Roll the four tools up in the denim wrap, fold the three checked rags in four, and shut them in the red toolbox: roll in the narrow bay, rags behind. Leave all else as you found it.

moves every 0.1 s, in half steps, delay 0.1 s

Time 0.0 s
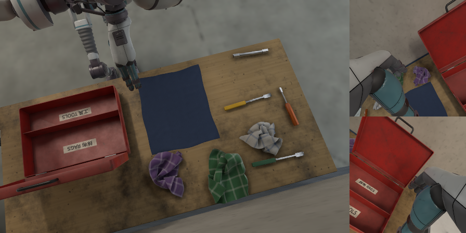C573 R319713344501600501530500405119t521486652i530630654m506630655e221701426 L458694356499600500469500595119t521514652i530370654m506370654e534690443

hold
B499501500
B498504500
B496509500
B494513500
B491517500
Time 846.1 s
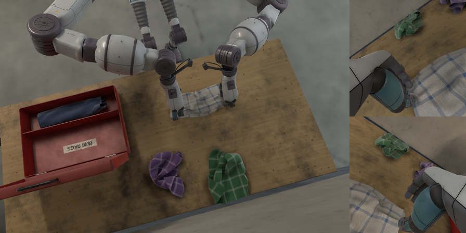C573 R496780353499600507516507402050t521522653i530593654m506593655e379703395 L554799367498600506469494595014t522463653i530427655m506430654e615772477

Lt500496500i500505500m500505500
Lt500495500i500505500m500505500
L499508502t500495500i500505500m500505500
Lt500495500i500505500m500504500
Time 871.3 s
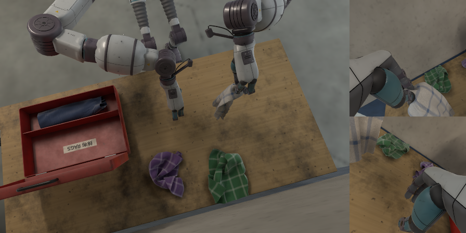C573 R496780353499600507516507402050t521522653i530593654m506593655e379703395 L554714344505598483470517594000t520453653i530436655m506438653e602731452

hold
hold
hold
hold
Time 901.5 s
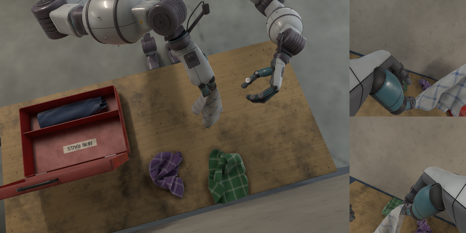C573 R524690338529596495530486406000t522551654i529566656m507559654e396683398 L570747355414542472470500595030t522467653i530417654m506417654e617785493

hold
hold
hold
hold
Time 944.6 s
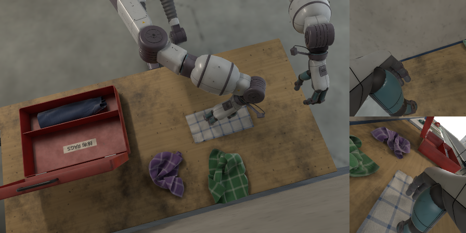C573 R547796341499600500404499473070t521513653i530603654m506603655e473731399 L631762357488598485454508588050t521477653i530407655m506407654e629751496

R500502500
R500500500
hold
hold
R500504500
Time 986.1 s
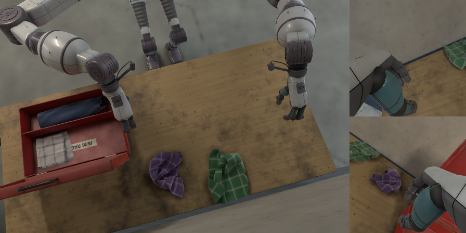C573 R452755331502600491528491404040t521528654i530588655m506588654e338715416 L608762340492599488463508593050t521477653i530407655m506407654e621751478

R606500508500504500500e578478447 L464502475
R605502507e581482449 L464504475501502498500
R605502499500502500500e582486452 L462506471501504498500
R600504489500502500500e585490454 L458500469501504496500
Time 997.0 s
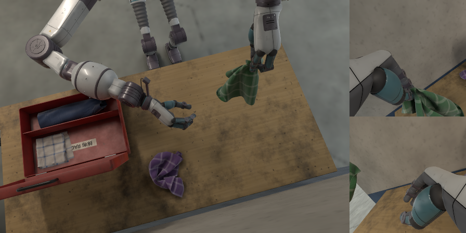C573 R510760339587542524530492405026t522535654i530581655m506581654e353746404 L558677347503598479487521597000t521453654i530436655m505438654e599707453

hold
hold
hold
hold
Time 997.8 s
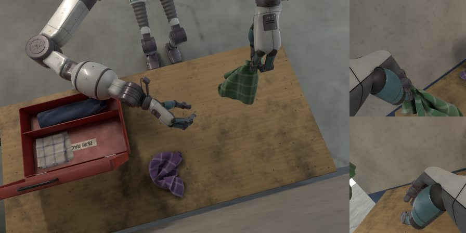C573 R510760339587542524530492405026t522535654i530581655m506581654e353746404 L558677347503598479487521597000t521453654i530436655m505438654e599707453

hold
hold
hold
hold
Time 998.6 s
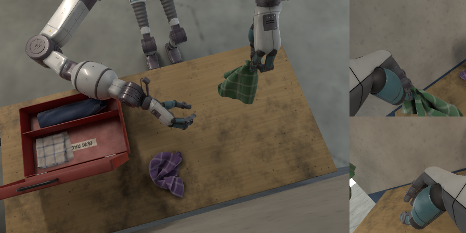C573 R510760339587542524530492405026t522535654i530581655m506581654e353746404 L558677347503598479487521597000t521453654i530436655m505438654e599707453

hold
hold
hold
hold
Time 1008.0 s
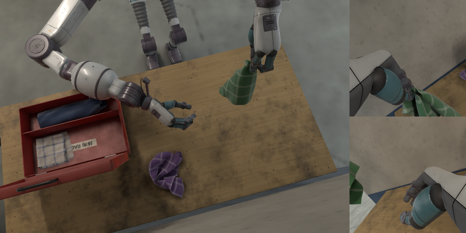C573 R510760339588542523530491405026t522535654i530581655m506581654e353745404 L558677346503598479487521597000t521453654i530436655m505438654e599707453

hold
hold
R502498501501500498500 L500498500500498500500
R504496501501502496500 L500496500500494500500
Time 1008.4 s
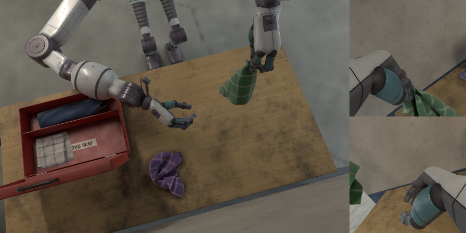C573 R510760339588542524530492405026t522535654i530581655m506581654e353745404 L558677346503598479487521597000t521453654i530436655m505438654e599707453

R509490501502504489500 L499492502500488500500
R513486502504504483500 L499488504500480500500
R516482501505504479500 L498486506500476500500
R519482501506504477500 L498484506500472500500
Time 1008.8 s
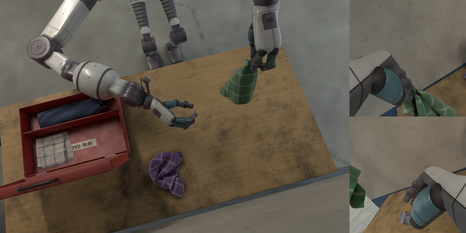C573 R513757339591534523527491404026t522535654i530581655m506581654e353747404 L558675347505598480477521595000t521453654i530436655m505438654e598705453

R519480501504504476500 L499484504500470500500
R519480501505506475500 L499482504498470499500
R520480502507506476500 L499484504498470499500
R520482502507506476500 L499484504501470498500
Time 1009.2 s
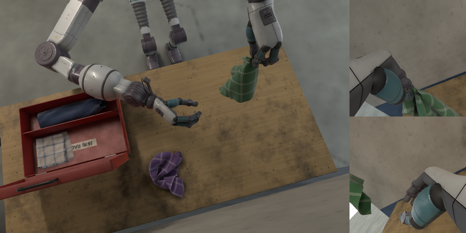C573 R517751339597516520522492403026t522535654i530581655m506581654e357763405 L559671348509598481455521587000t521453654i530436655m505438654e594699451

R520480502505506475500 L499484504501470498500
R520482502505506475500 L498484506500472500500
R522480503505506475500 L498484506500472500500e474470492
R522480503505506475500 L501484506501470498500e473470493
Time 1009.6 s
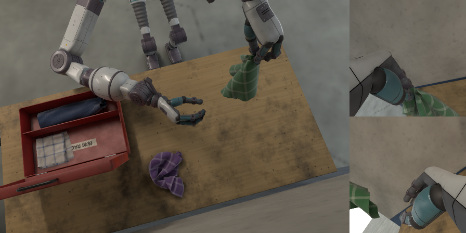C573 R520746340598501517517492402026t522535654i530581655m506581654e363777407 L558669349512598483440521578000t521453654i530436655m505438654e590695449

R498496499500500500500 L501506496500506500500e508510503
R500498500500500500500
hold
hold
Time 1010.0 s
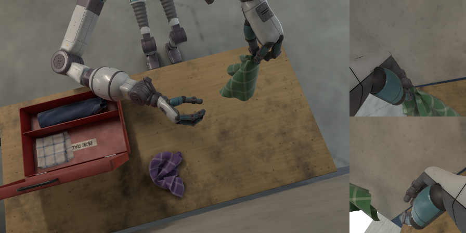C573 R520746339598501517517492402026t522535654i530581655m506581654e364779407 L559669349512598483440521578000t521453654i530436655m505439654e589694449

L496498502
R498500499
hold
hold
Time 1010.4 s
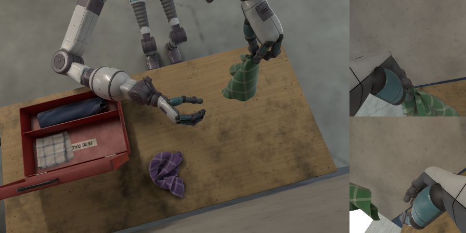C573 R520746339599501517517492402026t522535654i530581655m506581654e364779407 L558669349512598483441521578000t521453654i530436655m505439654e589694449

hold
hold
hold
hold
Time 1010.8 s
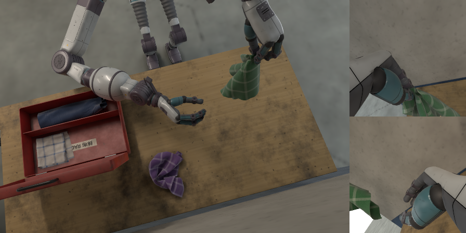C573 R520746339598501517517492402026t522535654i530581655m506581654e364779407 L558669349512598483441521578000t521453654i530436655m505439654e589694449

hold
hold
hold
hold
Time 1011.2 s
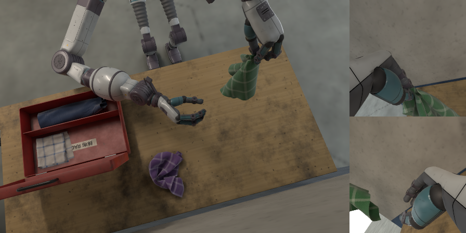C573 R521746339598501517517492402026t522535654i530581655m506581654e364779407 L559669349512598483441521578000t521453654i530436655m505439654e589694449

hold
hold
hold
hold
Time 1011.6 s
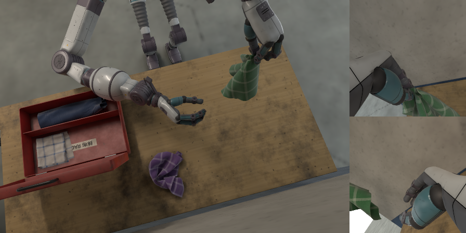C573 R520746339598501517517492402026t522535654i530581655m506581654e364779407 L558669349512598483441521578000t521453654i530436655m505439654e589694449

hold
hold
hold
hold
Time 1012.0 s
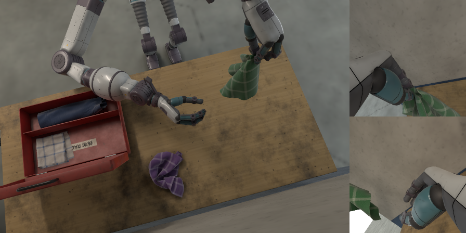C573 R520746339598501517517492402026t522535654i530581655m506581654e364779407 L558669349512598483441521578000t521453654i530436655m505439654e589694449

hold
hold
hold
hold
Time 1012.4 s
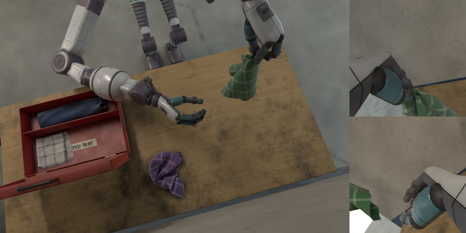C573 R520746339598501517517492402026t522535654i530581655m506581654e364779407 L559669349512598483441521578000t521453654i530436655m505439654e589694449

hold
hold
hold
hold
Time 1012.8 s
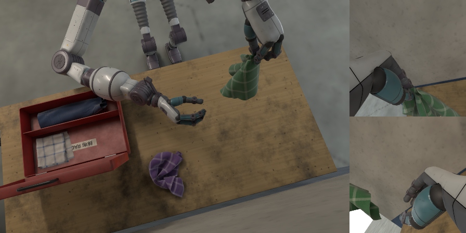C573 R520746339598501517517492402026t522535654i530581655m506581654e364779407 L558669349512598483441521578000t521453654i530436655m505439654e589694449

hold
hold
hold
hold
hold
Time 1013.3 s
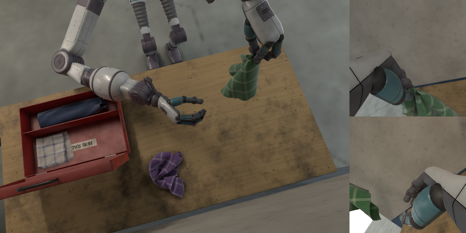C573 R520746339598501517517492402026t522535654i530581655m506581654e364779407 L559669349512598483441521578000t521453654i530436655m505439654e589694449

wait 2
Re497492498
Re490474493
Re487462491
Re484458491
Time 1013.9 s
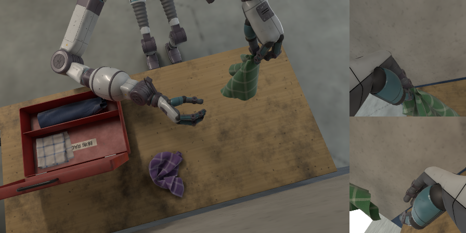C573 R521746339599501517517492402026t522535654i530581655m506581654e364777406 L559669349512598483441521578000t521453654i530436655m505439654e589694449

Re487460491
Re488462492
R498500499500500500500e490466493
Re492468494
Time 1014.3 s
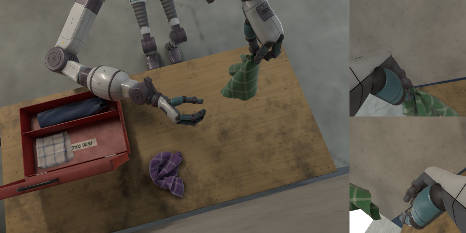C573 R521746340598501517517492402026t522535654i530581655m506581654e361767404 L558669349512598483441521578000t521453654i530436655m505439654e589694449

Re493470495
Re496474495
R500498500e493472495
Re496476495
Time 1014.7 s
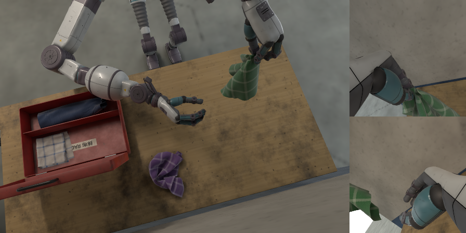C573 R520746339598501517517492402026t522535654i530581655m506581654e360763404 L558669349512598483441521578000t521453654i530436655m505439654e589694449

Re496472495
R500500500500500500500e496474495
Re498478496
hold
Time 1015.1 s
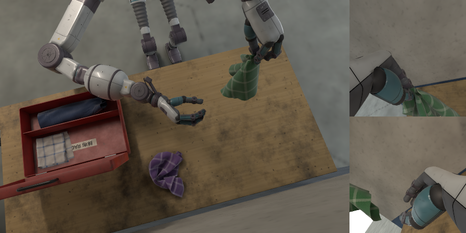C573 R520746339598501517517492402026t522535654i530581655m506581654e359758403 L559669349512598483441521578000t521453654i530436655m505439654e589694449

hold
hold
hold
hold
R503498502501500498500 L502498501500498500500
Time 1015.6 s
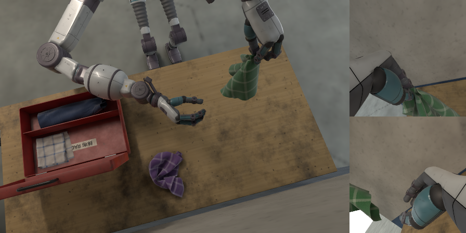C573 R520746339598501517517492402026t522535654i530581655m506581654e359757402 L558669349512598483441521578000t521453654i530436655m505439654e589694449

R508496503501500496500 L505496503500496500500
R518492505502502494500 L509494504500490500500
R525488505503504492500e527542497 L515492506500486500500e500478510
R534482507504504488500 L520490509500482500500e502466518
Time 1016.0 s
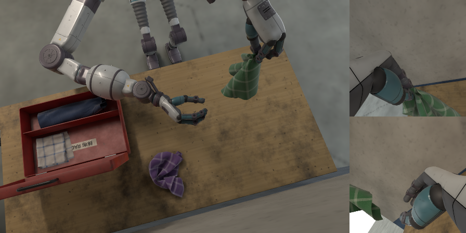C573 R523744340599498516516492402026t522535654i530581655m506581654e360760402 L560668350513598484437521575000t521453654i530436655m505439654e589694449

R539484510505504486500 L524486511500478500500e499466516
R541480511505504486500e552568499 L524486511500478500500
R542480510505504486500e557574503 L522486510500478500500
R540484508505504486500e561580506 L522488510501478498500e494468513
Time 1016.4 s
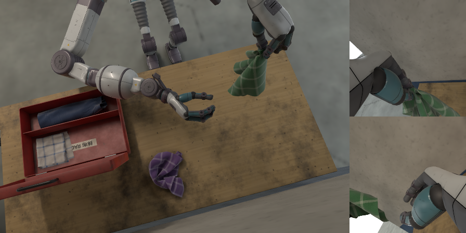C573 R530740342598489514513494401026t522535654i530581655m506581654e369771401 L565665352515598486427521565000t521453654i530436655m505439654e589688452

R540482508503504485500e565578508 L522486510501478498500e495450525
R541480511503504485500e570578512 L524484511500478500500e494444530
R497500498500500500500 L494502498500504500500e502510497
L484510491
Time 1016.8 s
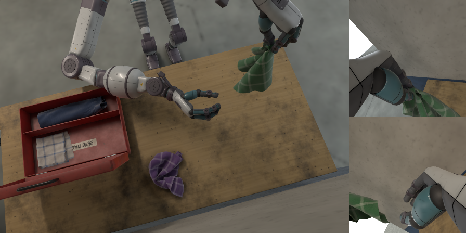C573 R534738343598484512512494401026t522535654i530581655m506581654e376780402 L569662355517598488418521553000t521452654i530436655m505439654e587679456

hold
hold
hold
hold
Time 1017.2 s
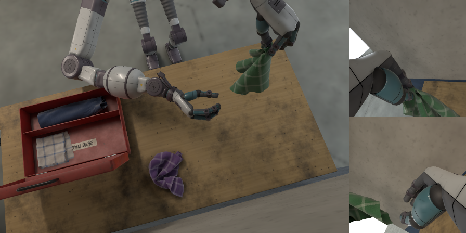C573 R534737342598484512512494401026t522535654i530581655m506581654e376780402 L567664353517598488422521559000t521453654i530436655m505439654e588683454

R500500500
hold
hold
hold
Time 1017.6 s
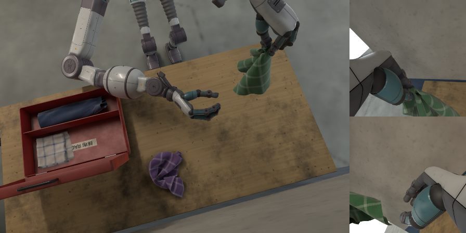C573 R534737342598484512512494401026t522535654i530581655m506581654e376780402 L567664353517598488422521559000t521453654i530436655m505439654e588683454

hold
hold
hold
hold
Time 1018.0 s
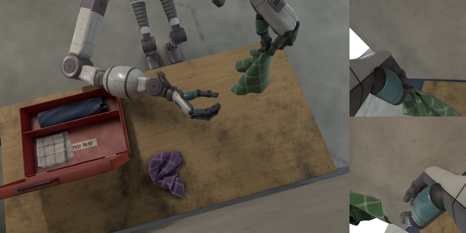C573 R534737342598484512512494401026t522535654i530581655m506581654e376780402 L567664353517598488422521559000t521453654i530436655m505439654e588683454

hold
hold
hold
hold
